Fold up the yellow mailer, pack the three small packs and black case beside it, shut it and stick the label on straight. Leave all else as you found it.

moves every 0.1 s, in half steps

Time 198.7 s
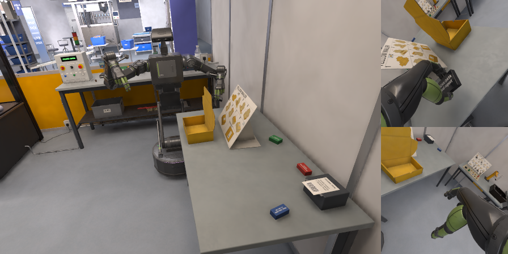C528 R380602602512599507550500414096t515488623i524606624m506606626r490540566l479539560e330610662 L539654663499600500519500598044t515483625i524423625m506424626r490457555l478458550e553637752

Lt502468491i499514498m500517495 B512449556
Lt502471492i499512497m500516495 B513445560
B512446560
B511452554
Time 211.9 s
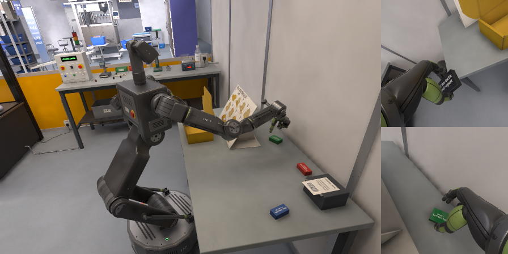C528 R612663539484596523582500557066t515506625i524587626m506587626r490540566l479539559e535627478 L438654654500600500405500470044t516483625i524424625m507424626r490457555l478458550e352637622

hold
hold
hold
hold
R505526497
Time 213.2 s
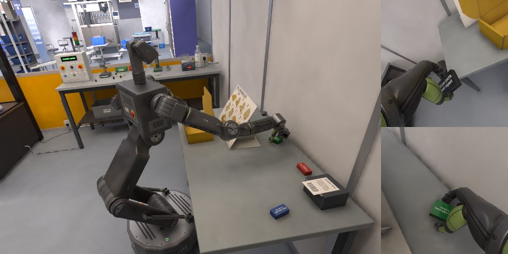C528 R614680539484596523582500557066t515506625i524587626m506587626r490540566l479539559e533631483 L438654654500600500405500470044t516483625i524424626m507424626r490457555l478458550e352637622

hold
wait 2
Rt500511500i500490500m500488500
hold
Rt500511500i500490500m500488500
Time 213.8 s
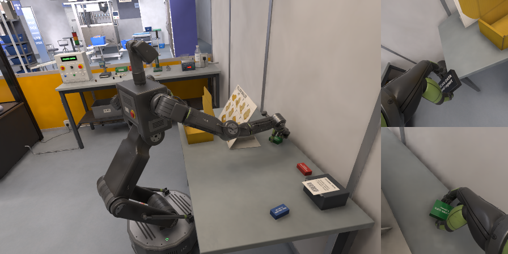C528 R614680539484596523582500557048t515515625i524579626m506577626r490540566l479539559e533631483 L438654654500600500405500470044t516483625i524424625m507424626r490457555l478458550e352637622

Rt500510499i500487499m500487499
Rt500510500i500491500m500494500
Rt500499499i499498499m500498499
Rt501515497i499495498m500494497r500500499l500500499
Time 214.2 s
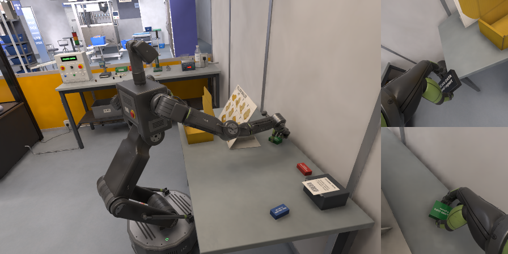C528 R614680539484596523582500557043t515515625i524574626m506573626r490540566l479539559e533631483 L438654654500600500405500470044t516483625i524424626m507424626r490457555l478458550e352637622

Rt502529492i498487496m499487494r500500497l500500497
Rt503539487i498482495m499482493
Rt503538488r500500497
R498482499i498480495m499481493r500500497l501501498
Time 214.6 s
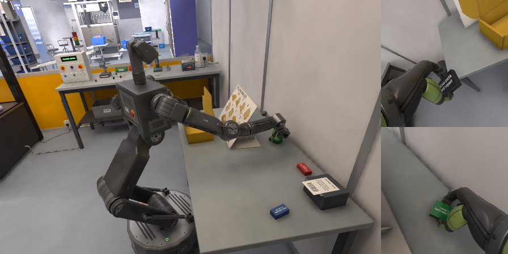C528 R614680539484596523582500557039t515519624i524573625m506573625r490540563l479539557e533631483 L438654654500600500405500470044t516483625i524424626m507424626r490457555l478458550e352637622

R498454499l501501498
R500432497t504537487r500500497l501501498
R498426499t504538487i498481495r500500497l500500498
R498444499e509478489
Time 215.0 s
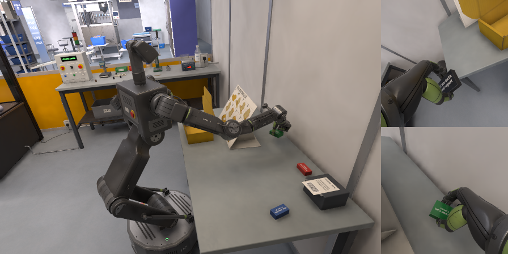C528 R614668539485596523582499557039t515518624i523573625m505572625r490540560l479540554e535629480 L438654654500600500405500470044t516483625i524424625m507424626r490457555l478458550e352637622

R498472499m500481494r500501497l500500498
hold
hold
Rt503538487r500501499l500501499
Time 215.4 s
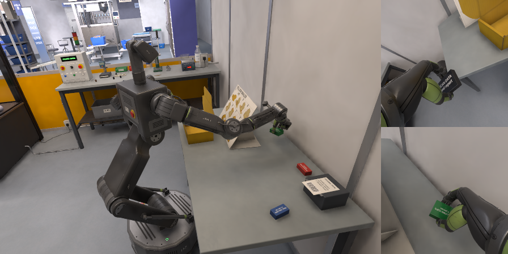C528 R614665539484596523582500557039t515518624i523573625m506572625r490541557l479540552e535627479 L438654654500600500405500470044t516483625i524424625m507424626r490457555l478458550e352637622

R494474498
R481434498498498499500
R474404497497496497500r499501499l500501499
R471396497497494497500
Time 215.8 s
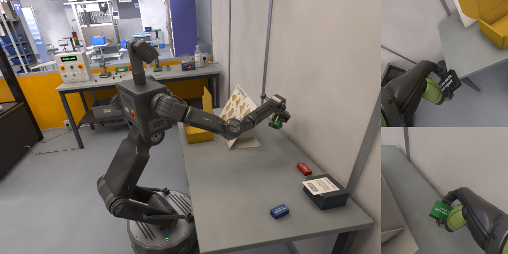C528 R610651538485597521581499559039t515518624i523573625m506572625r490542556l478542551e536625475 L438654654500600500405500470044t516483625i524424626m507424626r490457555l478458550e352637622

R473394496498494499500
R474394497497496500500
R473396499497496500500
R471396497497494497500
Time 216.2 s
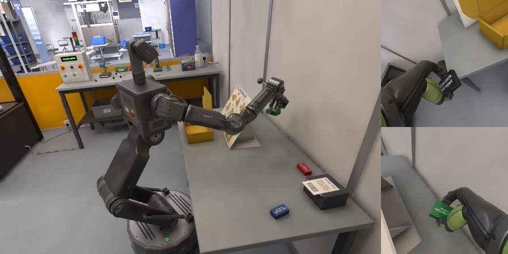C528 R604629538486597519579500562039t515518624i523573625m506572625r490542556l478542551e538618473 L438654654500600500405500470044t516483625i524424626m507424626r490457555l478458550e352637622

R473396496498494499500
R473396496498494499500
R468396498497494497500
R461400497497494497500
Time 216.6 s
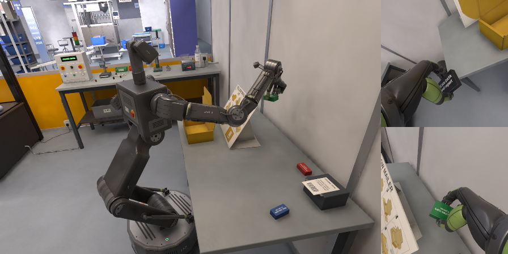C528 R598607537487598516576499565039t515518624i523573625m506572625r490542556l478542551e540608475 L438654654500600500405500470044t516483625i524424625m507424626r490457555l478458550e352637622

R447412496495490496500e506460499
R425432494494486495500e501476486
R408456490492484494500e497494472
R401480489491482492500e493500455
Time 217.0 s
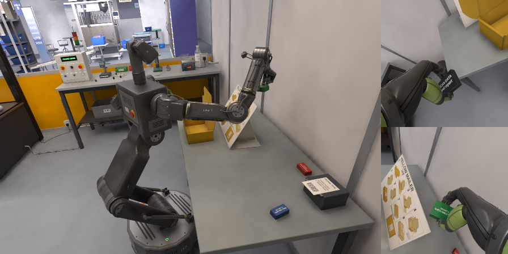C528 R584595535490599511570499571039t515518624i523573625m506572625r490542556l478542551e541603472 L438654654500600500405500470044t516483625i524424626m507424626r490457555l478458550e352637622

R399508491491482492500e488502439
R402532490493482492500e483510432
R411556492492484494500e479528437
R424572492494486495500
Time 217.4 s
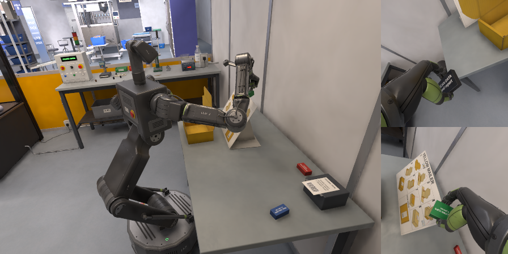C528 R562603533497600503560500580039t515518624i523573625m506572625r490542556l478542551e537605459 L438654654500600500405500470044t516483625i524424626m507424626r490457555l478458550e352637622

R434582493495486496500
R438586494495488496500
R454566496497492497500
R477530497
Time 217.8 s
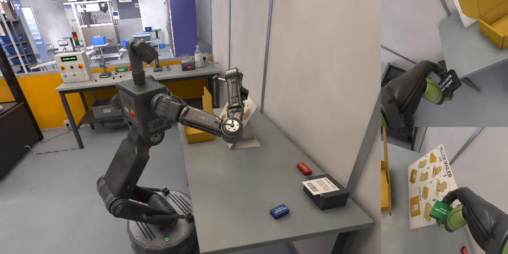C528 R552618532500600500554500584039t515518624i523573625m506572625r490542556l478542551e532611448 L438654654500600500405500470044t516483625i524424625m507424626r490457555l478458550e352637622

R494506498
hold
hold
hold
R500496500
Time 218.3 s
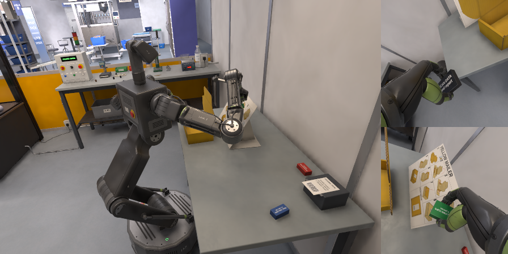C528 R551619532499600500554500584039t515518624i523573625m506572625r490542556l478542551e531612447 L438654654500600500405500470044t516483625i524424626m507424626r490457555l478458550e352637622

R500488500e500488500 L498488499e500490500
R498472499e500472497 L498472499e500474500
R500462497e500462497 L500460500e500464500
R498466499e498466499 L501464498e500466500
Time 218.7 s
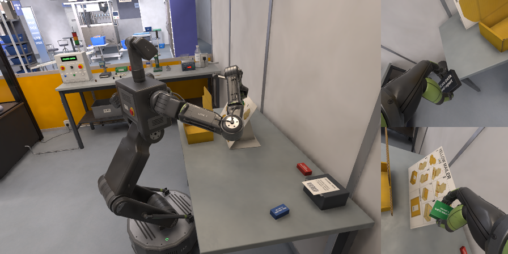C528 R551615532499600500554500584039t515518624i523573625m506572625r490542556l478542551e531607447 L438650654500600500405500470044t516483625i524424625m507424626r490457555l478458550e352632622

R498480499e498480499 L500478497e500478500
R498492499
L498498499
hold
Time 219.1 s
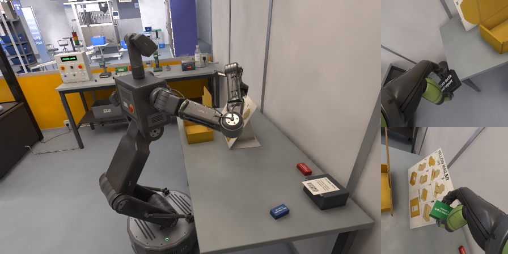C528 R551612532499600500554500584039t515518624i523573625m506572625r490542556l478542551e531604447 L438647654500600500405500470044t516483625i524424626m507424626r490457555l478458550e352629622

hold
hold
B498505494
B493516481
B488531463
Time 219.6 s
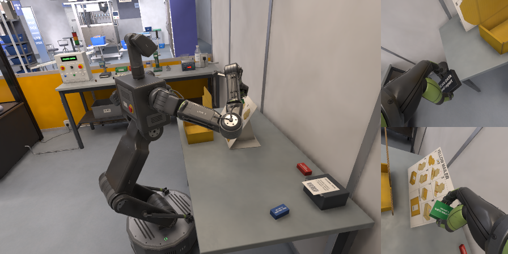C528 R550613530499600500556501583039t515518624i523573625m506572625r490542556l478542551e527604446 L440646654499600500404499472044t516483625i524424626m507424626r490457555l478458550e351629625

R486492504500500497500 B483543450
B481549443
B482547445
B485539454
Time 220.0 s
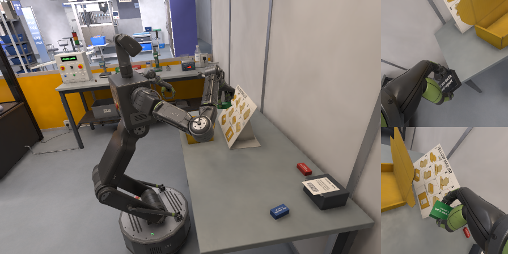C528 R530611522501600500568500573039t515518624i523573625m506572625r490542556l478542551e497604442 L441647663500600500401500488044t516483625i524424626m507424626r490457555l478458550e351629646

B490526469
B495512486
B494509487
B486518474
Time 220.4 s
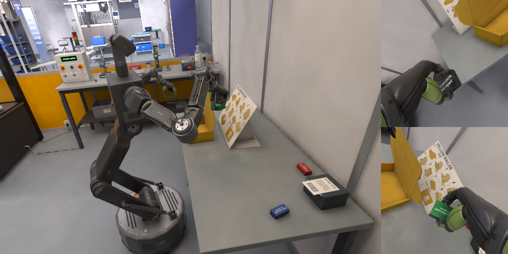C528 R524612518500600500573500568039t515518624i523573625m506572625r490542556l478542551e483604441 L444646664500600500400500495044t516483625i524424625m507424626r490457555l478458550e352629655

B476531456
B470540446
B469543443
B472540448
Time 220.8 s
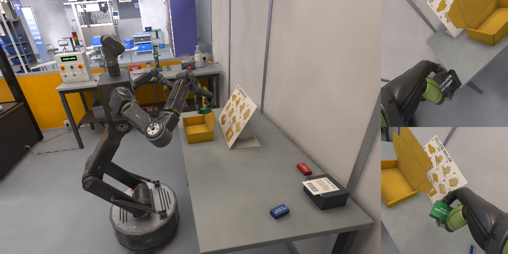C528 R501611510501600500582499557039t515518624i523573625m506572625r490542556l478542551e452604439 L444646666500600500400500509044t516483625i524424626m507424626r490457555l478458550e353630670

L510500498 B479530460
B488516477
hold
hold
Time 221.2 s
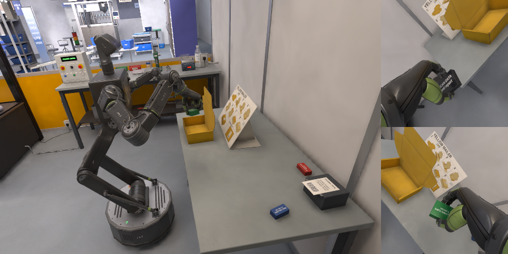C528 R491612508500600500587500550039t515518624i523573625m506572625r490542556l478542551e434604440 L446647668500600500402500517044t516483625i524424626m507424626r490457555l478458550e355629679

R502500494
hold
R494494508
hold
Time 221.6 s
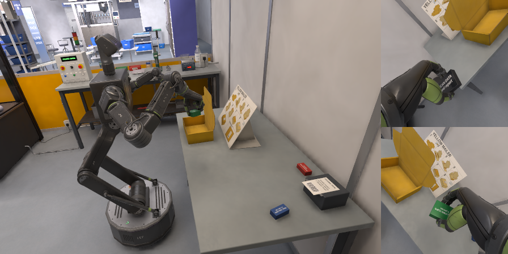C528 R492612507500600500587500550039t515518624i523573625m506572625r490542556l478542551e435604441 L447647667500600500401500517044t516483625i524424626m507424626r490457555l478458550e355629678

hold
hold
hold
L521504465504516498500
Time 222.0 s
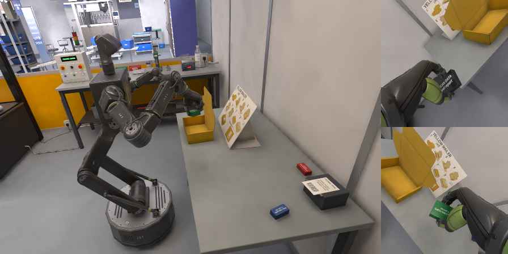C528 R492612507500600500587500550039t515518624i523573625m506572625r490542556l478542551e435604441 L446647667500600500401500517044t516483625i524424626m507424626r490457555l478458550e355629678

L541510433508530496500
L553510419509536495500t503469491m498517494
L553510419509538495500t503465489i499514497m498519493e569502507
L551510418508538493500t504462488i499516497m499520493e576520492
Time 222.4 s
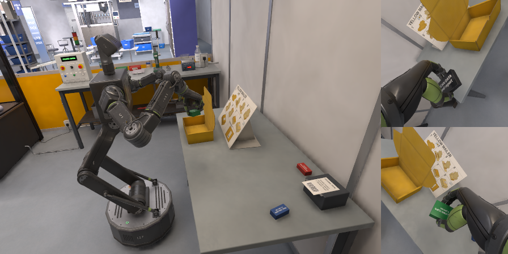C528 R491612507500600500587500550039t515518624i523573625m506572625r490542556l478542551e435604441 L455649654502600505407500537044t517483624i523424626m506424626r490457555l478458550e367627681

L551510418509536492500t503460486i499517496e579530482
L551510418509536492500e581534473
L551510418506538492500m499521492
L550510419506538492500
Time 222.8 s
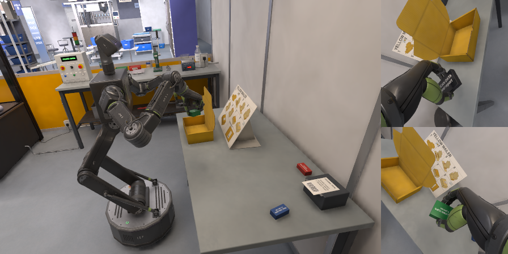C528 R492612507500600500587500550039t515518624i523573625m506572625r490542556l478542551e435604441 L468652635510599511423500564044t517482624i524423625m506424625r490457555l478458550e384633676

L550510419508538491500
L549510421506536489500t502461487m499521493
L549510421505536491500
L547510423505536491500
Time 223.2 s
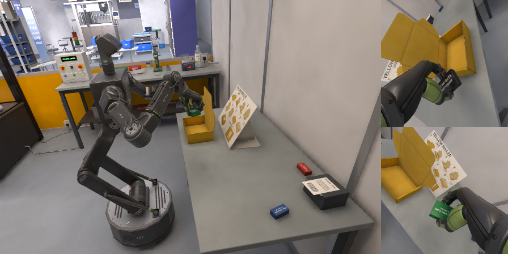C528 R492612507500600500587500550039t515518624i523573625m506572625r490542556l478542551e435604441 L480655618518598512444501583044t517482624i523423625m505424625r490457555l478458550e400638667

L547510423504536488500
L549512424504536488500
L548514425503536490500t501461487
L547524430503534490500
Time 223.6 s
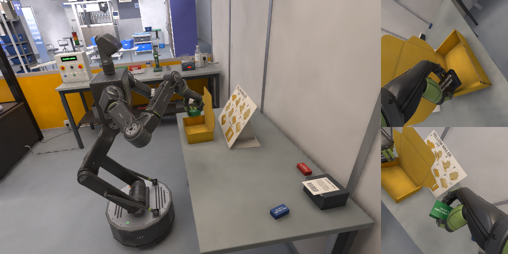C528 R492612507500600500587500550039t515518624i523573625m506572625r490542556l478542551e435604440 L491658601528596509468501595044t517482624i523423625m505424625r490457555l478458550e413639657

L544538436503530490500
L532560461502520494500
L517574485
L507576501500502497500
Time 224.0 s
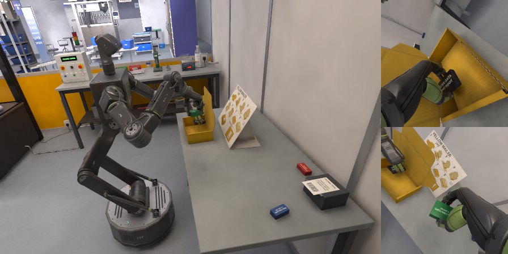C528 R492612506500600500587500550039t515518624i523573625m506572625r490542556l478542551e435604440 L499671591533594506483500599044t517482624i523423625m505424625r490457555l478458550e418641648

L502562504
L499548502t500461487m501521493
L497536500500500500500t499468491i499514498m501517495
L499518502t499472492i500512498m500515495
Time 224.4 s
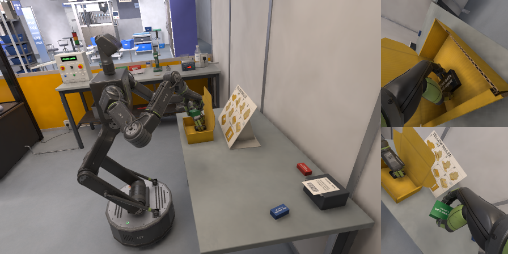C528 R492612507500600500587500550039t515518624i523573625m506572625r490542556l478542551e435604440 L499682591534594505484500599044t515483624i524424625m506424626r490457555l478458550e416644646

Lt501470491m499517494
Lt502465490i499513498m499518494
Lt503462487i499515497m500520493
R498502509 Lt502469492i499512498m500516495
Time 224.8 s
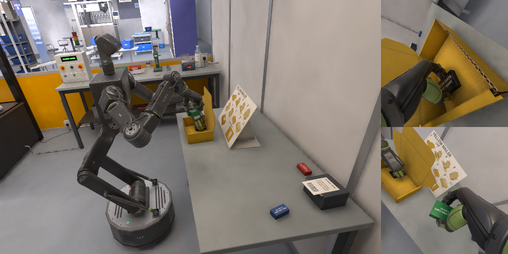C528 R492612507500600500587500550039t515518624i523573625m506572625r490542556l478542551e435604441 L499682591534594505484501599044t514483624i524424625m506424625r490457555l478458550e416644646

R500524538504506501500t502538487m499481492r500501500 L497508503t501489499i500504500m500506499
R500548572507512503500 L497504503t500501500i500499500m499499500
R502560589509514505500 L497482503t500503500i500496500m499497500
R501560591509514505500i499482496 L496452505t500504499i500494500m500494500
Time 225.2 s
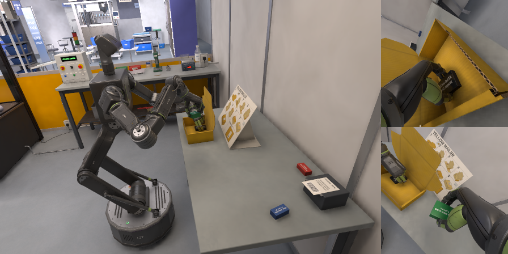C528 R492621519498600505590500544039t514518624i523572625m505572625r490543556l478542551e440610447 L499681591534594505484500599048t514486624i524423625m506422626r490457555l478458550e416644646

R499560590510514503500 L495424503t501508499i500490500m500491499r500501504l501502503
R498560588510514503500 L487414503t501506500i500494500m500494500l500501503
R498560588510514503500 L478416518499494502500t501502500i500498500m500498500r500502507l501502506
R501560588512514502500 L467428540499486504500r500501503l500501503e488488531
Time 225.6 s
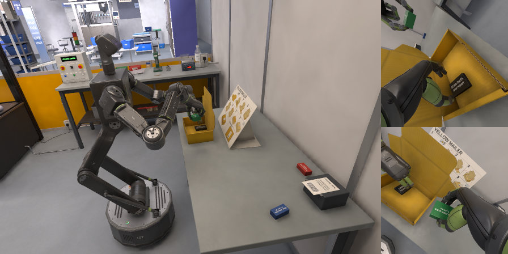C528 R493634539495599513594500534039t513518624i524572626m505572625r490543556l478542551e447621459 L497665593534594506482500598062t515492624i524415625m506415625r490459560l478460554e418639650

R501562588512514502500 L458454564498478506500l501502503
R499562590512514502500 L451476579498472509500r500500502l501501503
R499560590510514503500 L451488586497472510500r500499503
R500562585509514502500t505538487 L452490587495472509500
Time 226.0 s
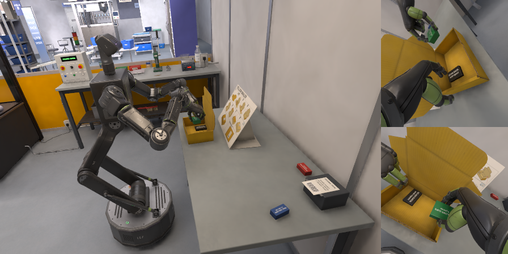C528 R493648558494597522597500524039t513518624i524572626m505573625r490543556l478542551e449632474 L488658609527596510464500593060t515491624i524416625m506416625r490459563l479462558e408638661

R502568574510512500500 L451490586497470507500r500500502l500500501
R503576557507508501500 L452490585497470507500l500499501
R506580531506504499500e481530520 L453488583497470507500
R507582511e479524504 L453488583495470509500r500501501
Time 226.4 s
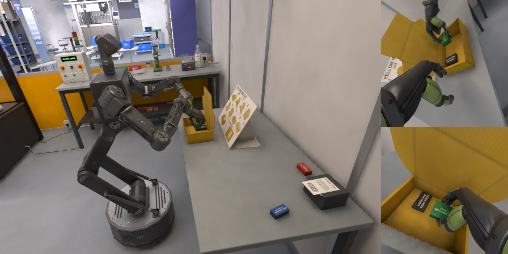C528 R494664572495596527598500518039t514518624i524572626m505572625r490543556l478542551e447640484 L477656628519597512444501583060t515491624i524416625m506416625r490459565l479461559e394635672

R504574498 L452490585495472509500
R503560497 L454490579497474507500
R501546496 L471492549499482504500
R500534497
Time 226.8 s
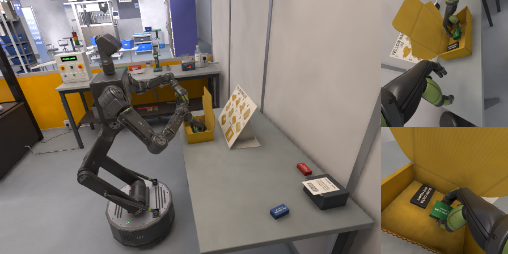C528 R495678572495596528598500518039t514518624i524572626m505572625r490543556l478542551e442644483 L468654644513598512430500571060t515491624i524416625m506416625r490460566l479461559e380629680

R501518496 L498498499
hold
hold
R498504499497502500500
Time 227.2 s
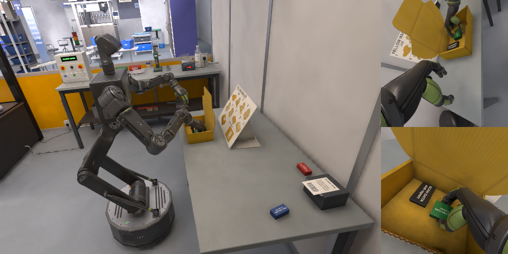C528 R496680572495596528598500518039t515518624i524572626m505572625r490543556l478542551e442645483 L468654644512598512430500571060t515491624i524416625m506416625r490460566l479461559e380629680

L500498497
R498504496
R498504496500500500500
hold
